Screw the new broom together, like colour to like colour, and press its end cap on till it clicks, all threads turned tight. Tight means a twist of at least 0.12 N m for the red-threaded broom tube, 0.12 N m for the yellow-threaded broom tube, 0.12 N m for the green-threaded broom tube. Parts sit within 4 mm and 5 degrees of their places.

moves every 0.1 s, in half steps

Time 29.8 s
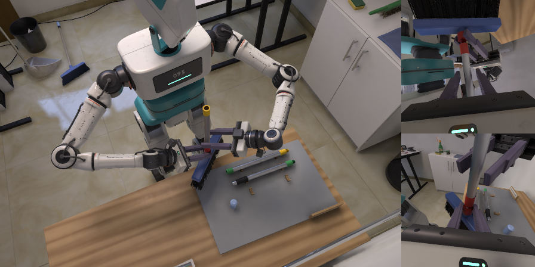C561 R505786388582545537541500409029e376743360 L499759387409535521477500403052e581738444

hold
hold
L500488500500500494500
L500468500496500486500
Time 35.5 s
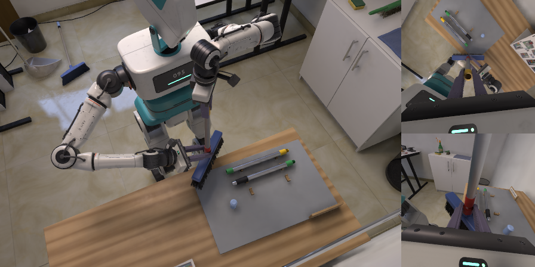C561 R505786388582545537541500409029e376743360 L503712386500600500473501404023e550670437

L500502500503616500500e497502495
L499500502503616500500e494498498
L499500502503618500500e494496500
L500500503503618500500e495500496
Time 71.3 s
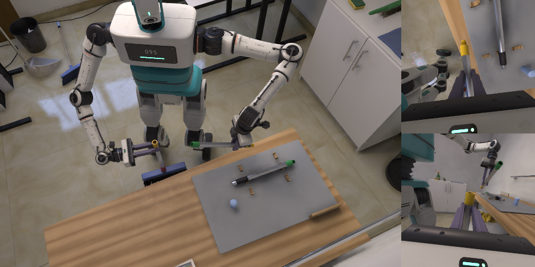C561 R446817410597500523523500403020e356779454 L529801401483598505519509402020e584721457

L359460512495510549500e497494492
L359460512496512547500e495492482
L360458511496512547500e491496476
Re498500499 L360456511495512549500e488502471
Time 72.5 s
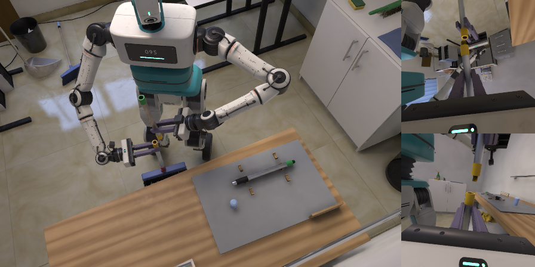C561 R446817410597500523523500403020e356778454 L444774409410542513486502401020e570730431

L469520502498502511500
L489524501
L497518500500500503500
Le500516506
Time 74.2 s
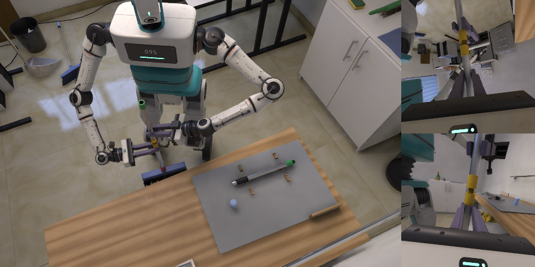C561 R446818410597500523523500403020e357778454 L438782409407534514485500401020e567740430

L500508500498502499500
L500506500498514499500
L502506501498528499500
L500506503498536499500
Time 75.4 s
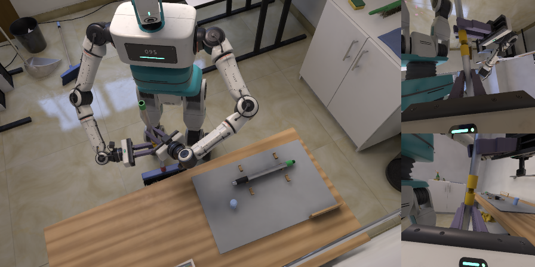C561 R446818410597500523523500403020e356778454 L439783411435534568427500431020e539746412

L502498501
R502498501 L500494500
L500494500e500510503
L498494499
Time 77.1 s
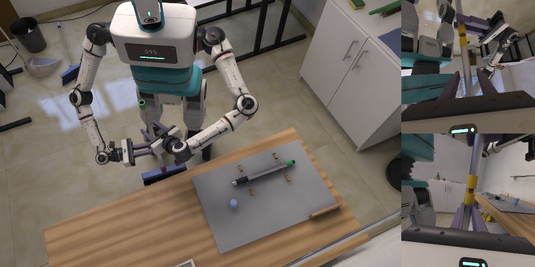C561 R446817410597500523523500403020e356778454 L439773411442548566425499434051e540738410

L503398500461500466500
L503392500461500463500
L503390497461500463500e461374493
L504396495465494461500e455374503
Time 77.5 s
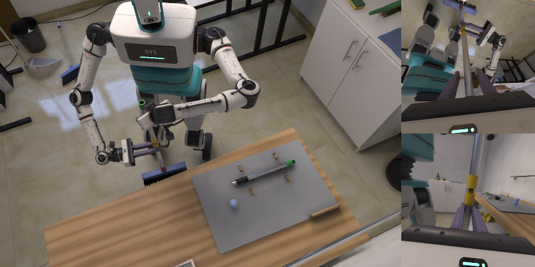C561 R447817410597500523523500403020e356778454 L440749410459579546425500433051e536711407

L503414497476478461500e453388512
L503438497490456460500e462406520
L504466498503430460500
L501486498510410461500
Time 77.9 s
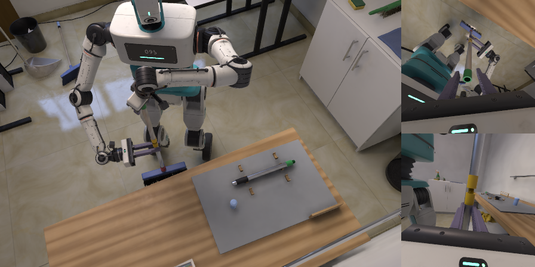C561 R446817410597500523523500403020e356778454 L441736410474592529445510417051e528690411

L501496498513400464500e486448522
L501500498513396466500
L502500501512394468500e485448529
L500500500509394471500
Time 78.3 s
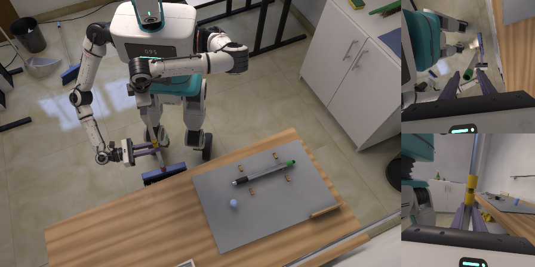C561 R447817410597500523523500403020e356778454 L441735410482596519532524409051e525679417

L500498500505394473500e481448534
L501500498504392474500
L501500498504390477500e474450541
L501500498501390480500
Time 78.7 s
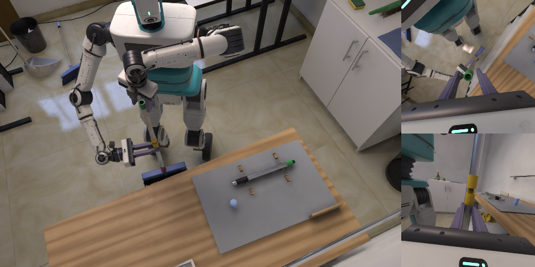C561 R446817410597500523523500403020e356778454 L441735409489599512588516454051e520668425

L501498498499392480500
L503498500498392485500e479480518
L500498500495396488500e486490509
L501498498495406490500e485492508
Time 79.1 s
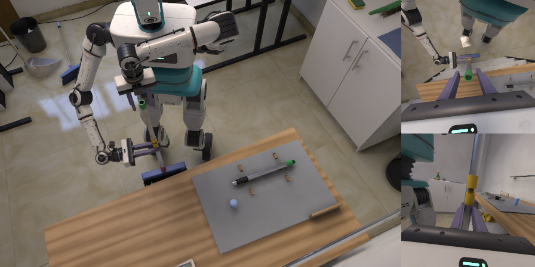C561 R446817410597500523523500403020e356778454 L441735409496600503590502543051e515662430

L501498498495430493500
L500500500497456495500e490494505
L500500500497478497500
L500500500
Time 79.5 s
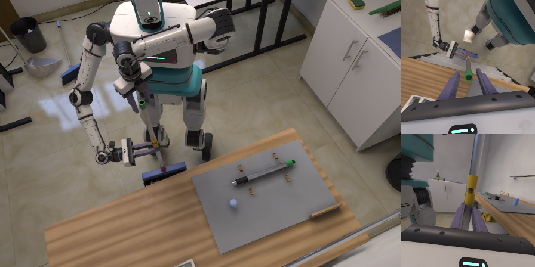C561 R446817410597500523523500403020e356778454 L442734409500600499568501573051e513660432

hold
hold
L500500500502500501460
L500500500502500501460
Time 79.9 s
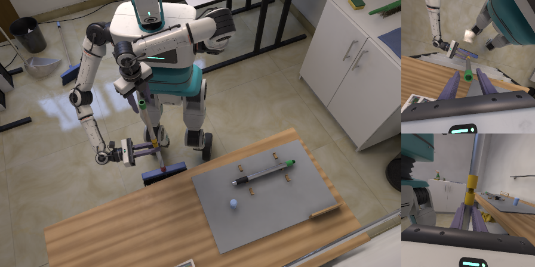C561 R446817410597500523523500403020e356778454 L442734409500600500568501574051e513660432

L500500500500500500460
hold
L499500502500500500470
L500500500
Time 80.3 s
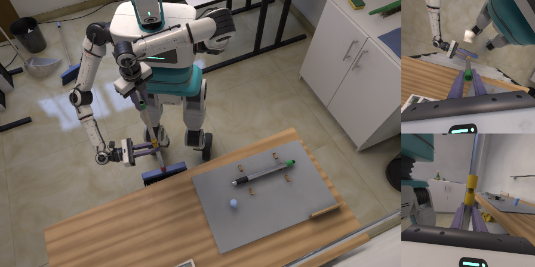C561 R446817410597500523523500403020e356778454 L442734409500600499568501574024e513660432

L500500500500512500500
L502500501500554500500
L502500501500596500500
L503500500501614498500e510534467
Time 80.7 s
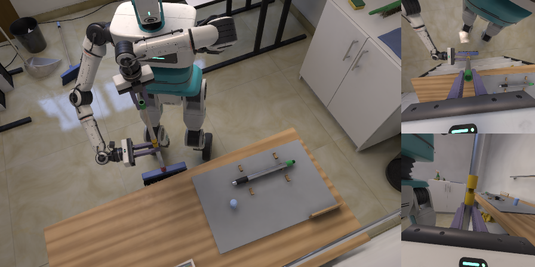C561 R447817410597500523523500403020e356778454 L442734409500600499591501542024e515664427

L503502500501618498500
L504500501500618497500e505532470
L504500501500616497500
L503502500500616497500e500532473
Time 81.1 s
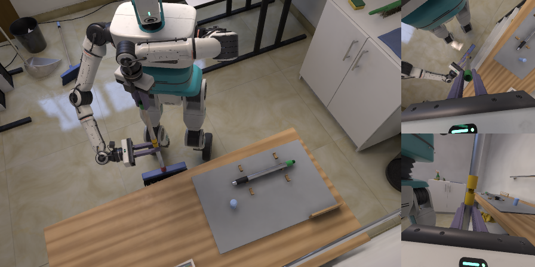C561 R447817410597500523523500403020e356778454 L442735409499600499584500446024e517672421

L503502497501616496500
L503500497500616494500e494530476
L504500498498618496500
L501502498498618496500e493528481
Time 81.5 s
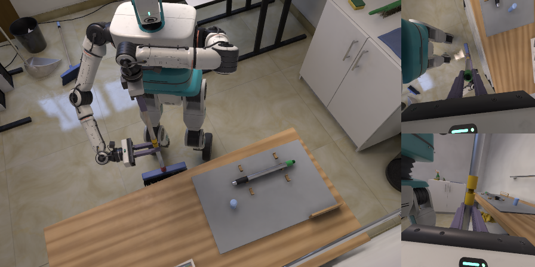C561 R447817410597500523523500403020e356778454 L443735409499600499522500402024e517679415

L500502497498618496500
L500500497497618497500e492526485
L500500497498616499500
L498500499498616499500e495508496
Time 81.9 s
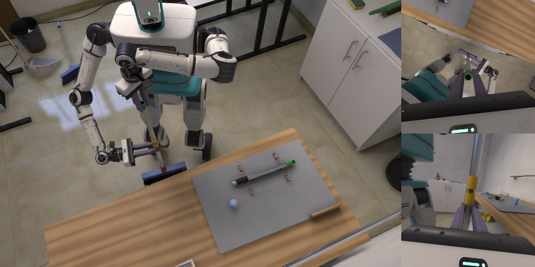C561 R447817410597500523523500403020e356779454 L443735408500600499438499422024e515686411

L497500497498618499500e497500500
L497500500498618499500e499496502
L497500500498616499500e497502497
L499500502498616499500e499498502
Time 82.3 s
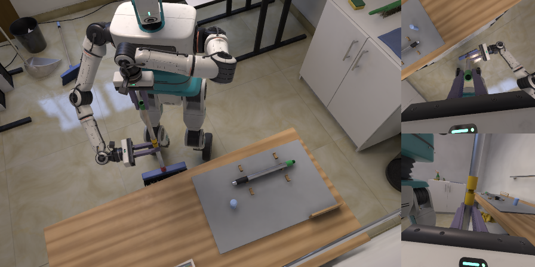C561 R446817410597500523523500403020e356778454 L442735408499600499401499510024e515686411

L499502502498618499500e498502499
L500500500498618499500e497498500
L500500500500618497500e496502499
L499500502500616497500
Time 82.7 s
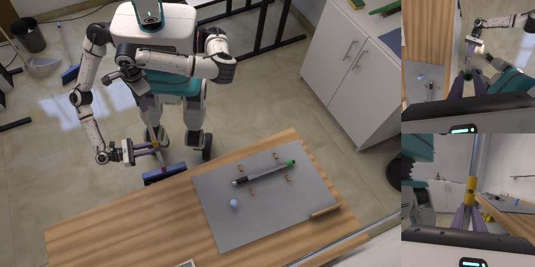C561 R447817410597500523523500403020e356779454 L441735408499600499437500578024e515687411

L500502503497606497500e491520489
L500502500498564499500
L501500498
hold
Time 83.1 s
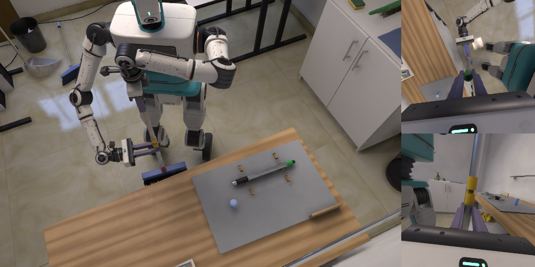C561 R447817410597500523523500403020e356778454 L441735408498600500482500598024e514690409

hold
L500500500497500497514
hold
hold
hold
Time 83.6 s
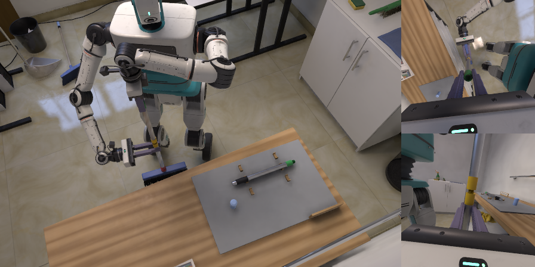C561 R446817410597500523523500403020e356778454 L441735408499600499482500598030e514690409

hold
hold
L502500501501488498500
L502500501503446500500
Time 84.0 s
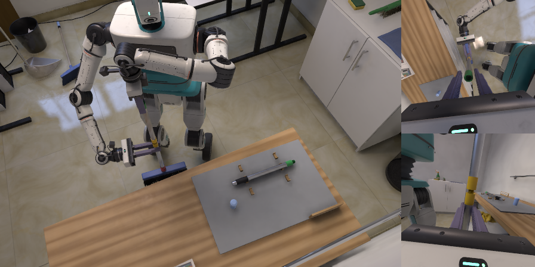C561 R447817410597500523523500403020e356778454 L441735408499600499481501598038e514689409

L502500501503404500500e505476512
L502500501501386498500
L502498501501384498500e507470517
L500498503500384500500
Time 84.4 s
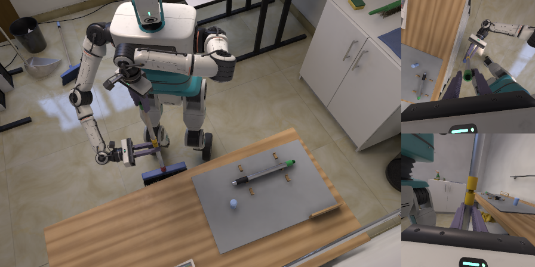C561 R447817410597500523523500403020e356779454 L442735409500600501421500562038e515684412

L500500503500382500500e508470518
L502500501503382500500
L500500500503384500500e506470521
L500500500501384498500
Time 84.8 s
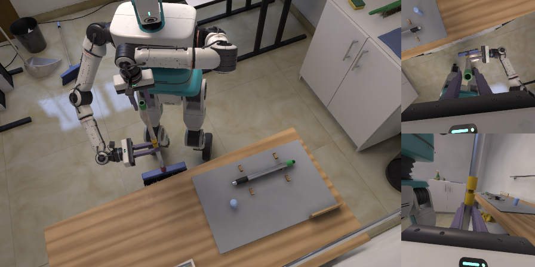C561 R447817410597500523523500403020e356778454 L442735409499600502406500467038e516678416

L502498501501382498500e505466525
L502500501500382500500
L500500500500384500500e502466528
L500500500503384500500
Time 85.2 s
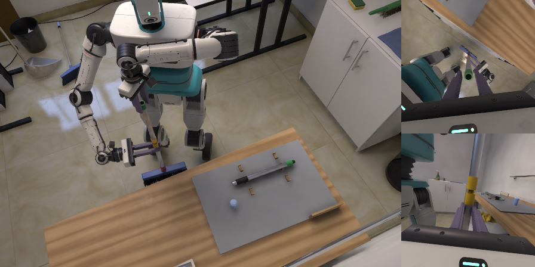C561 R446817410597500523523500403020e356778454 L442735409498600501467501406038e517670422

L500498500503384500500e495466533
L500500500501384498500
L499500502500382500500e490464539
L500500500500382500500
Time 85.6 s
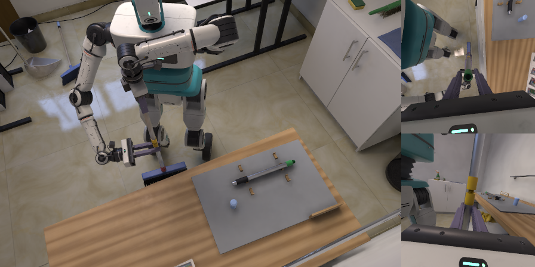C561 R447817410597500523523500403020e356779454 L442735409497600501553502415038e516663430

L501498498501384498500e490478526
L500500500503384500500e495492509
L500500500500384500500e500498500
L500500500500384500500e501502496
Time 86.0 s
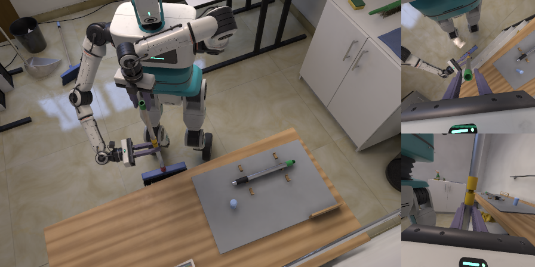C561 R446817410597500523523500403020e356778454 L442735409498600499599502487038e514660433

L500500500503382500500e500504494
L500500500503382500500e498504496
L502500501501394498500
L502500501500438500500e498496506
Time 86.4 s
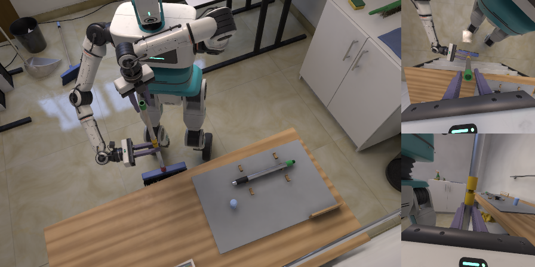C561 R447817410597500523523500403020e356778454 L442735409499600499574501567038e513660433

L500500500499480502500
hold
hold
L500498500500500500462
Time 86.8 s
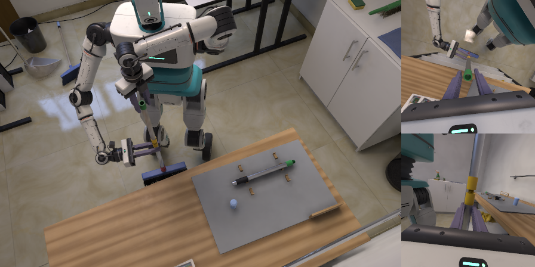C561 R446817410597500523523500403020e356778454 L442735409499600499568502574038e514660433

hold
L500500500
hold
hold
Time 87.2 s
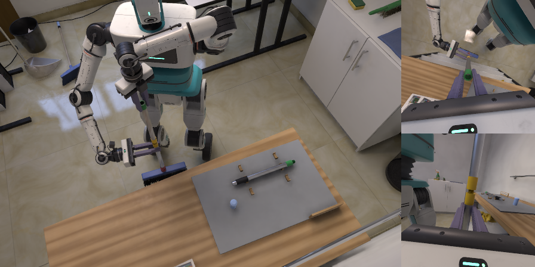C561 R446817410597500523523500403020e356778454 L442735409499600499568502574024e514660433

hold
L500500500500512500500
L500500500500556500500
L500500500498596499500e513526469
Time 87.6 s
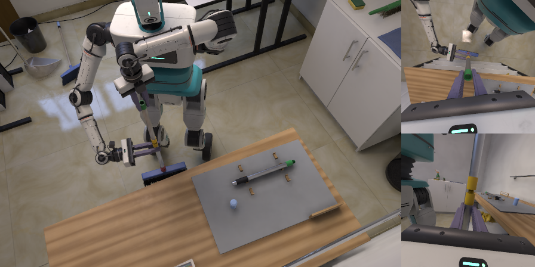C561 R446817410597500523523500403020e356778454 L442735409499600499586501551023e514662431

L500502500498614499500
L500502500498616499500e510532467
L500502500498616499500
L502500501500618497500e505532470
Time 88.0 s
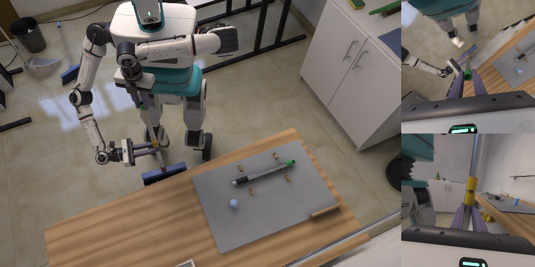C561 R447817410597500523523500403020e356778454 L442735409499600498594501466023e517669423

L502500501500618497500
L501502498500616497500e501532474
L501502498498616496500
L501500498497618497500e497530479
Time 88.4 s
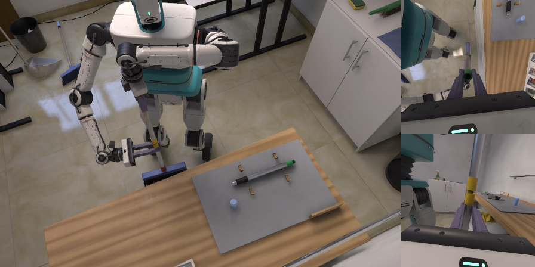C561 R447817410597500523523500403020e356778454 L442736409498600499533500405023e517676417

L500500500497618497500
L500500500497616497500e495528482
L500502500496616499500
L500502500496618499500e496526483
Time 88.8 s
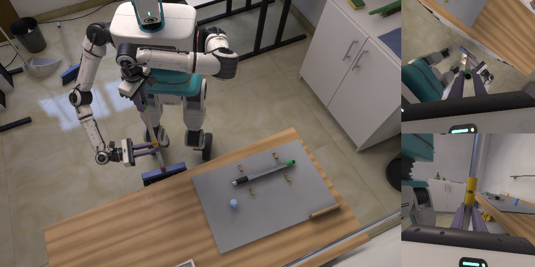C561 R446818410597500523523500403020e356778454 L442736409499600499447499415023e517683413

L498500499496618499500
L498500499496616499500e494522489
L498502499497616500500e500506497
L500500500497618500500e501502498
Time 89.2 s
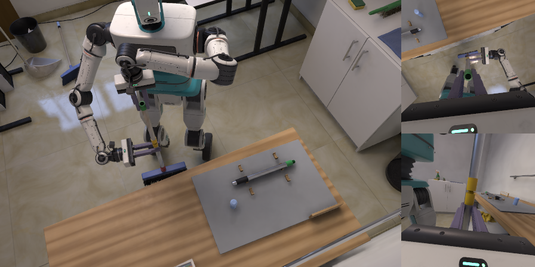C561 R446817410597500523523500403020e356778454 L442736408499600499401499488023e516687410

L500500500497618500500e502496501
L500502500498618499500e500502500
L500500500498616499500e499498502
L500500500497616497500e497506497
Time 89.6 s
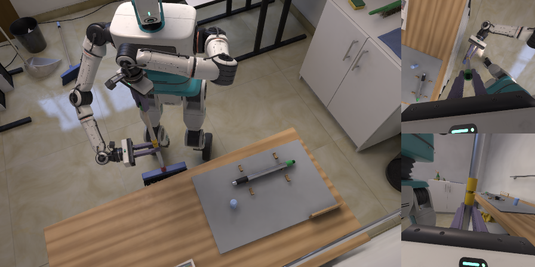C561 R447817410597500523523500403020e356779454 L442736409498600499421499562023e516688410

L500500500497618497500
L500502500498606499500e494522489
L501502498498562499500
L500500500498522499500
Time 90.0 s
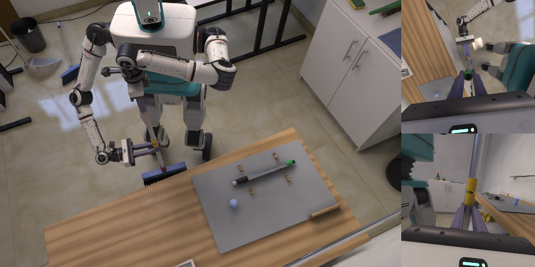C561 R447817410597500523523500403020e356778454 L442736409498600500482500598023e515691408

L500500500
hold
L501500498498498499515
hold
hold
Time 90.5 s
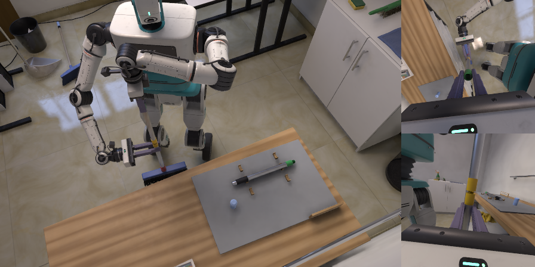C561 R447817410597500523523500403020e356778454 L442736408498600500482500598023e515692408

L502500501
hold
hold
L500500500500490500500
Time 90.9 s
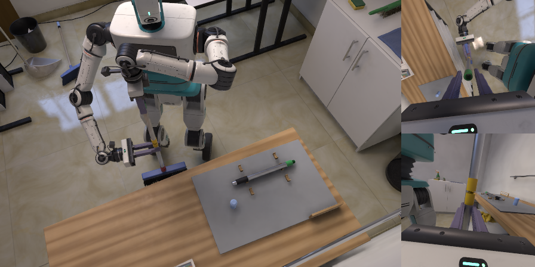C561 R447817410597500523523500403020e356778454 L442736409499600499482500598038e515691408

L500500500500446500500
L500500500501404498500e504476511
L500500500501386498500
L500500500503382500500e505470515
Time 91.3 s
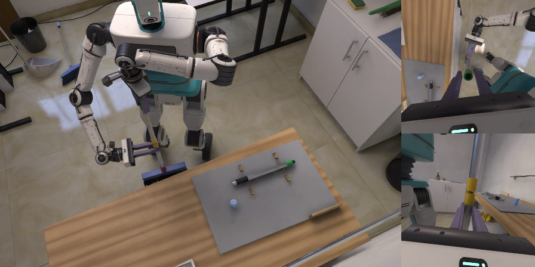C561 R446817410597500523523500403020e356778454 L442736409500600500429500570038e515687410

L500500500502382501500
L500498500500384500500e505470518
L500498503501384498500
L499500502503382500500e503470518
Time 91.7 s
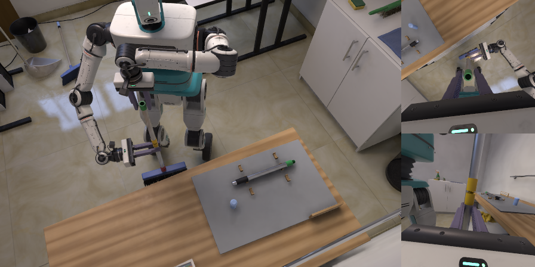C561 R447817410597500523523500403020e356779454 L442736409500600501401500489038e516681414

L500500500503382500500
L501500498501384498500e503468524
L500500500501384498500
L499498502501384498500e500466527
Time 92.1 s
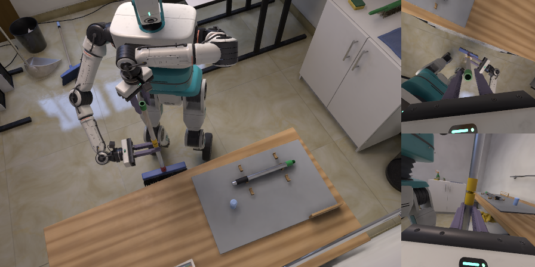C561 R447817410597500523523500403020e356779454 L442736409499600502447501415038e517674419

L500500500500384500500
L500500500500382500500e498466530
L500500500501382498500
L499498502501384498500e492464533
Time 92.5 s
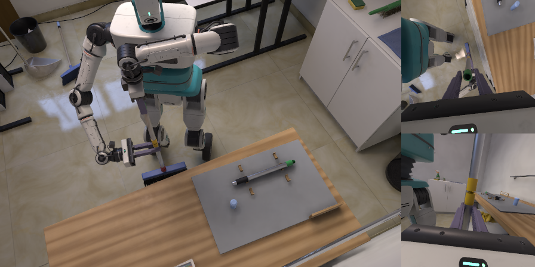C561 R447817410597500523523500403020e356779454 L442736409498600501533502406038e516667425

L499500502501384498500e491462537
L500500500500384500500
L501500498500384500500e493482523
L500500500503384500500e498494509
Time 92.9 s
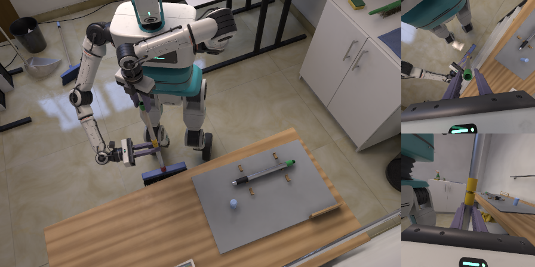C561 R447817410597500523523500403020e356778454 L442736408498600500594502466038e514660432

L500500500503382500500e500500500
L500500500500382500500e501502498
L500500500500384500500e501502498
L500500500500394500500e499496504
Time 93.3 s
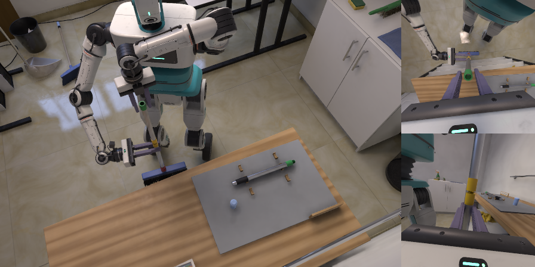C561 R447817410597500523523500403020e356779454 L442736408498600499586502552038e514660432

L500500500500436500500
hold
hold
L500500500500502500462
hold
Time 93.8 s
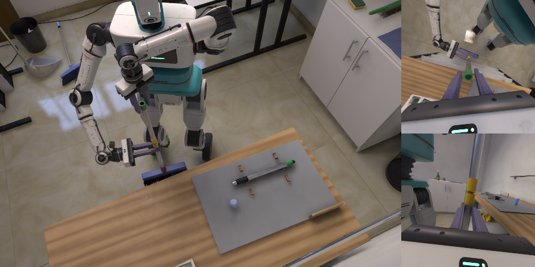C561 R446817410597500523523500403020e356778454 L442736408499600499568502573038e513659433

hold
hold
hold
hold
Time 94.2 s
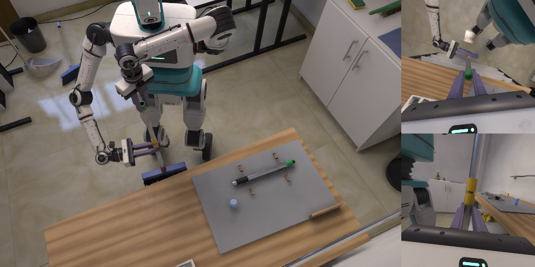C561 R446817410597500523523500403020e356778454 L442736408499600499568501573023e513660433

L500500500
L500500500500530500500e511522475
L500500500500578500500
L501500498500608500500
